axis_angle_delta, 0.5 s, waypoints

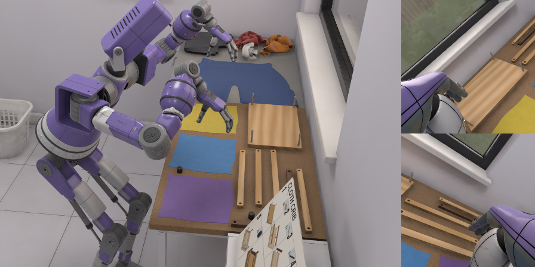R 494 -2 233, 0 0 -100, 100 0 0, 96, tips 15 -12 123, 21 106 124, 4 106 125, -13 107 122. L 366 473 279, 0 0 -100, -100 0 0, 96, tips 15 12 123, 21 -106 124, 4 -106 125, -13 -107 122. Base. Camera 958 -1557 1209, -27 80 -53, 94 33 3

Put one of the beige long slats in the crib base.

right position: 0.0 0.0 0.0
left position: 0.0 0.0 0.0
base: 7.1 -1.4 0.0
